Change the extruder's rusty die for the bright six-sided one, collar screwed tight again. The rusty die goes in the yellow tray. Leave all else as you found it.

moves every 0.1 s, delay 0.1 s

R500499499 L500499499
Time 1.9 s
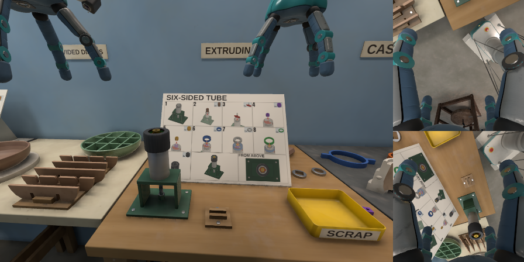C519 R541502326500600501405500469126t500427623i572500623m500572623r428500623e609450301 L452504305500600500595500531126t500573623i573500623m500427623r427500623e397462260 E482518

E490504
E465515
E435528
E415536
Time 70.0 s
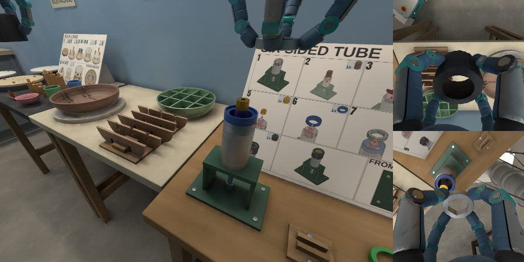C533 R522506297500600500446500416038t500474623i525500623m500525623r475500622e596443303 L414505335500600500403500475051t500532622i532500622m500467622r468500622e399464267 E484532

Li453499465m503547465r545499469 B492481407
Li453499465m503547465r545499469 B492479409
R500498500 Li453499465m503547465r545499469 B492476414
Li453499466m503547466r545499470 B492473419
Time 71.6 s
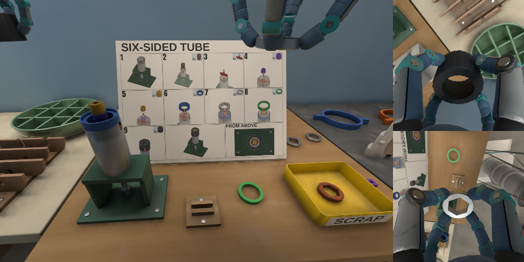C533 R522506297500600500446500416038t500474623i525500623m500525623r475500622e594443305 L414505334500600500403500475051t500532623i532500622m500467622r468500622e398463264 E484532

Li453499465m503547465r545499469
Li453499465m503547465r545499469
Li453499465m503547465r545499469
Li453499465m503547465r545499469
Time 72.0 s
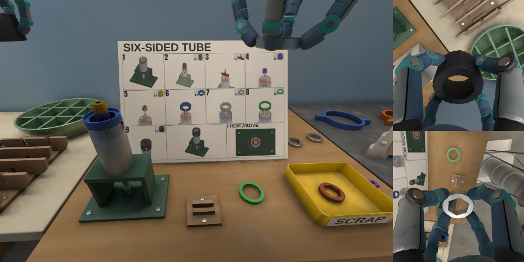C533 R522506297500600500446500416038t500474623i525500623m500525623r475500622e594443305 L414505334500600500403500475051t500532623i532500622m500468622r468500622e398464265 E484532

Li453499465m503547465r545499469 B500500500
R492499499 Li453499465m503547465r545499469
R478500502 Li453499465m503547465r545499469
R468500501 L503499501500501500500i453499465m503547465r545499469
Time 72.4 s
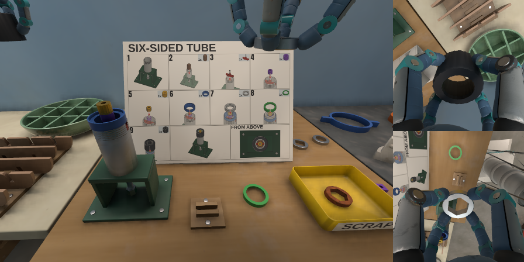C533 R521506297500600500445500416038t500474623i525500623m500525623r475500622e593443306 L414505334500600500403500475051t500532623i532500622m500468622r468500622e398463265 E484532

R460499499 Li453499465m503547465
R450500501 L501498498500500500500i453499465m503547465
R446501503 L497500499m503547465
R447500503 Lm503547465
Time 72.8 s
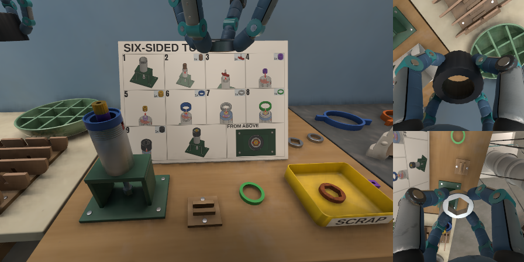C533 R507507298500600500446500416038t500474623i525500623m500525623r475500622e575444309 L414504335500600500403500476051t500532623i532500622m500468622r468500622e398463265 E484532

R449499502 Lm503547465
R450500501t500509497r514500495 L500497497m503547465
R450502502501499501500 Lm503547465
R457504502 L499499499500499500500m503547465
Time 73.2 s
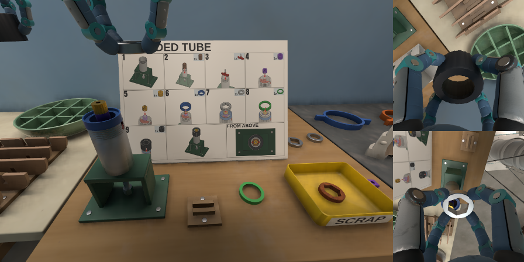C533 R481507299501600499446500416038t500474623i525500623m500525623r475500622e553446308 L414505334500600500403500475051t500532623i532500622m500468622r468500622e398464265 E484532

R470506501 Lm503547465
R484505500 Lm503547465
R494502499 Lm503547465
L501498499m503547465
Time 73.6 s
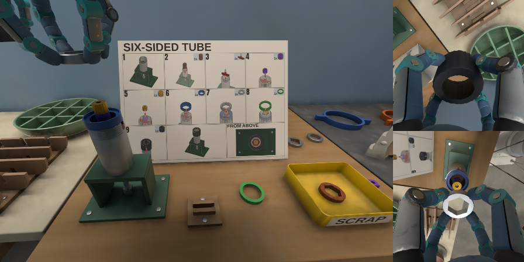C533 R467510299500600500446500416038t500474623i525500623m500525623r475500622e539450305 L414505334500600500403500474051t500532623i532500622m500468622r468500622e398464265 E484532

Lm503547465
Lm503547465
Lm503547465
Lm503547465
Lm503547465
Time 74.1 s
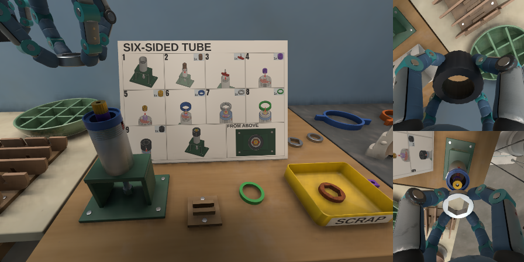C533 R467511300500600500446500416038t500474623i525500623m500525623r475500622e539450304 L414505334500600500403500474051t500532623i532500622m500468622r468500622e398463264 E484532

R501498498 Lm503547465
Lm503547465
Lm503547465
Lm503547465
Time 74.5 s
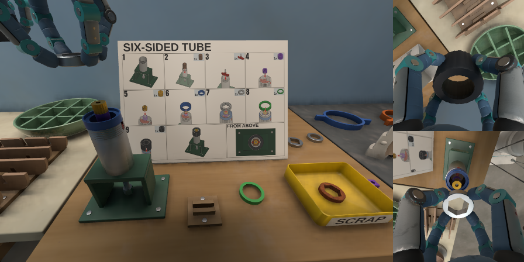C533 R467510299500600500446500416038t500474623i525500623m500525623r475500622e539450304 L414505334500600500403500474051t500532623i532500622m500468622r468500622e398463264 E484532

R500501500 Lm503547465
R502511500 Lm503547465
R503522501 Lm503547465
R502527500 Lm503547465
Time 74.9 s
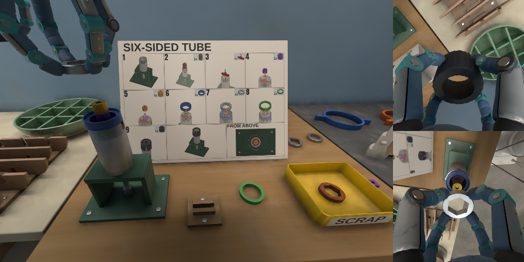C533 R467514300500600500446500416038t500474623i525500623m500525623r475500622e539451305 L414505334500600500403500474051t500532623i532500622m500468622r468500622e398464265 E484532

R501527499 Lm503547465
R501521499 Lm503547465
R501514499 Lm503547465
R501510499 Lm503547465
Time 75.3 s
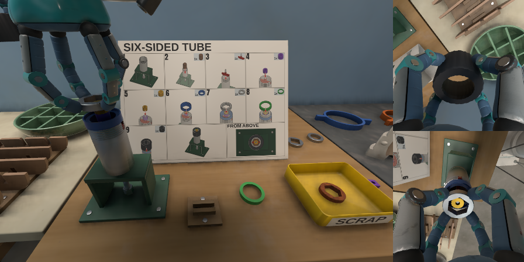C533 R468524300500600500446500416038t500474623i525500623m500525623r475500622e539456306 L414505334500600500403500474051t500532623i532500622m500468622r468500622e398463264 E484532

R501508499 Lm503547465
R500504499 Lm503547465
L501498499m503547465
Lm503547465
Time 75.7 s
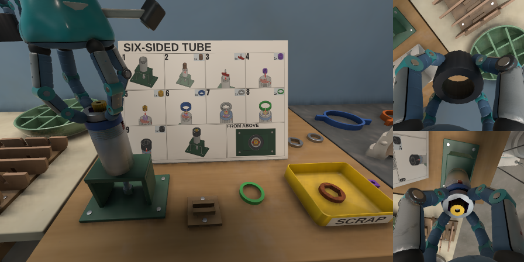C533 R468528300500600500446500416038t500474623i525500622m500525623r474500622e539458307 L414505334500600500403500474051t500532623i532500622m500468622r468500622e398464265 E484532

Lm503547465
Lm503547465
R500499499 Lm503547466
R500498499t500507498i490500497m500489496r510500497 Lm503547466
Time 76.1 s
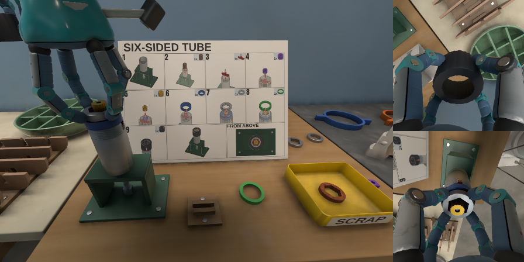C533 R468528300500600500446500416038t500474623i525500622m500525623r474500622e538459307 L414505334500600500403500474051t500532623i532500622m500468622r468500622e398463265 E484532

Rt500502499i497500499m500497499r503500499 Lm503547466
Rt500499500i501500500m500501500r499500500 Lm503547466
Rt500498500i502500500m500502500r498500500 Lm503547466
R501496499t500497500i503500500m500503500r497500500 Lm503547466
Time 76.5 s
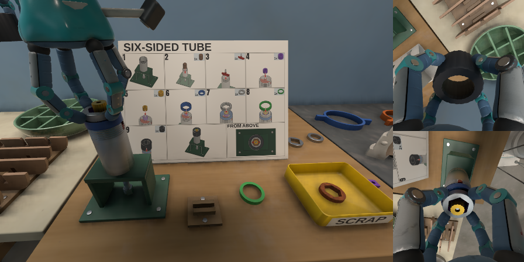C533 R468528300500600500446500416040t500472623i527500623m500526623r473500623e539458307 L414505334500600500403500474051t500532623i532500622m500467622r468500622e398463265 E484532

R500489500t500496500i504500500m500505500r496500500 Lm503547466
R500480500t500491500i509500500m500510500r491500500 Lm503547466
R504474500 Lm503547466
R511475500i507500500 Lm503547466
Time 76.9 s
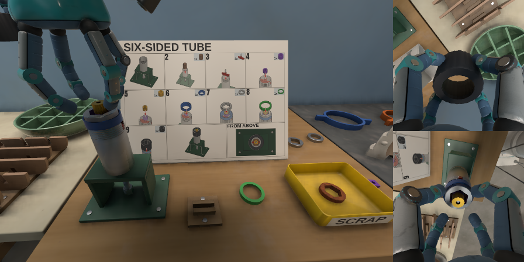C533 R468522300500600500446500416054t500466623i533500623m500533623r467500623e539456306 L414505334500600500403500474051t500532623i532500622m500467622r468500622e398463265 E484532

R525490502m500503500r497500500 Lm503547466
R538506504r498500500 Lm503547466
R547519504 Lm503547466
R549524503 Lm503547466
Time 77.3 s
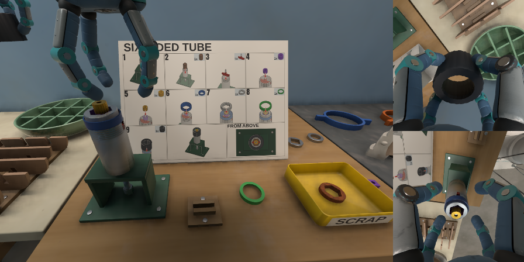C533 R477519302500600500446500416061t500463623i537500623m500537623r463500623e549453309 L414505334500600500403500474051t500532623i532500622m500467622r468500622e398463265 E484532

R548528502 Lm503547466
R547529501 Lm503547466
R547530500 Lm503547466
R546531499e538512502 Lm503547466
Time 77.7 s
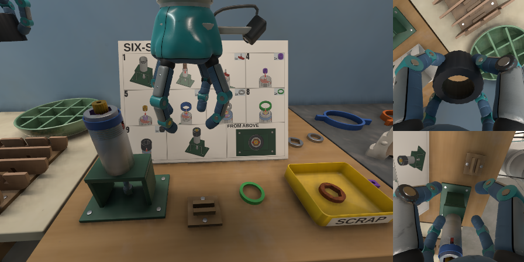C533 R498532303499600501446500416061t500462623i538500623m500537623r462500623e567457313 L414505334500600500403500474051t500532623i532500622m500467622r468500622e398463265 E484532

R545532498499501500500e534512499 Lm503547466
R543533498 Lm503547466
R541535497 Lm503547466
R537535497 Lm503547466
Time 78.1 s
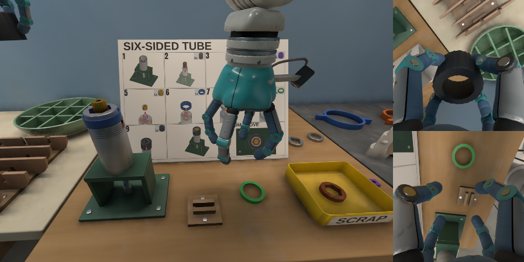C533 R520548303499600500446500416061t500462623i538500623m500537623r462500623e583462313 L414504334500600500403500474051t500532623i532500622m500467622r468500622e398463265 E484532

R526532497 Lm503547466
R515524498 Lm503547466
R506512499 Lm503547466
R502503499 Lm503547466
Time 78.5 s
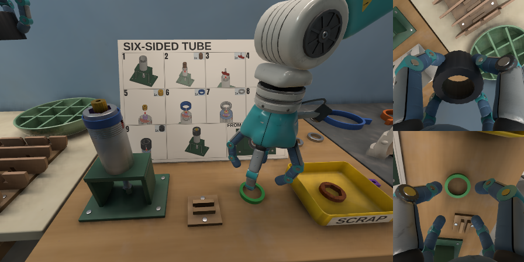C533 R530561303500600500446500416061t500462623i538500623m500537623r462500623e592470312 L414504334500600500403500474051t500532623i532500622m500467622r468500622e398463265 E484532

R500499499 Lm503547466
Lm503546466
Lm503546466
Lm503547466
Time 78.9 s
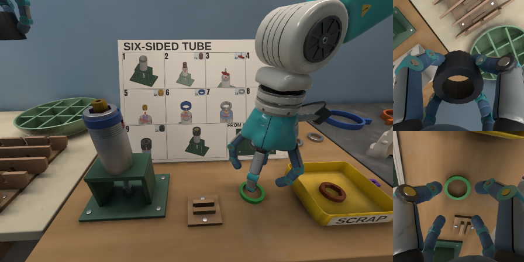C533 R530561303500600500446500416061t500462623i538500623m500537623r462500623e592471312 L414504334500600500403500474051t500532623i532500622m500467622r468500622e398463265 E484532

Lm503546466
R499499500 Lm503546466
Lm503546466
Lm503546466
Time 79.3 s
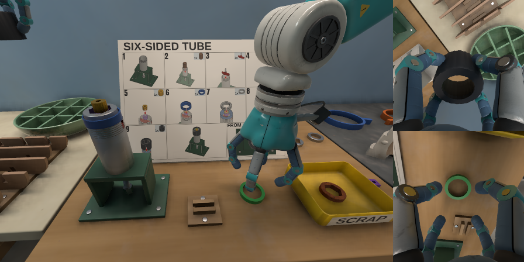C533 R530561303500600500446500416061t500462623i538500623m500537623r462500623e592471312 L414504334500600500403500474051t500532623i532500622m500468622r468500622e398463265 E484532

Lm503546466
Rt500501500m500499500 Lm503546466
R501505499t500503500i497500500m500496500r503500500 Lm503546466
R502516499t500506499i491500499m500491499r509500499 Lm503546466
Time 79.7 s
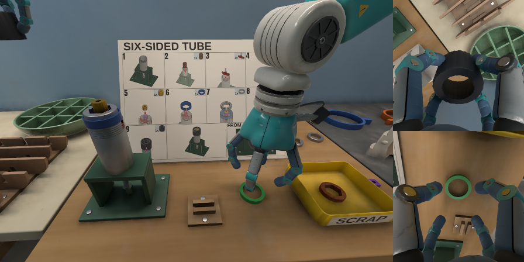C533 R530561303500600500446500416061t500463623i538500623m500537623r462500623e592471312 L414504334500600500403500474051t500532623i532500622m500468622r468500622e398463265 E484532

R502523499t500502500i497500500m500497500r503500500 Lm503546466
R501523499t500499500i501500500m500502500r499500500e492513502 Lm503546466
R500519499i504500501e494512501 Lm503546466
R500514499t500500501i500500501m500501500r500500501e496512500 Lm503546466
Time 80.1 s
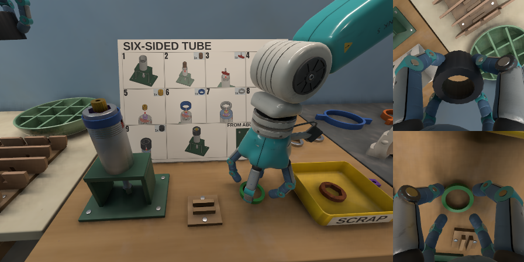C533 R530571303500600500446500416055t500465623i534500623m500533623r466500623e590476313 L414504334500600500403500474051t500532623i532500622m500468622r468500622e398463265 E484532

R501508499t500507500i493500500m500496500r505500500 Lm503546466
R501503499t500510500i490500500r510500500 Lm503546466r544500470
Rt500506500i495500500r505500500 Lm503546466
Rt500505500i495500500m500496500r505500500 Lm503546466
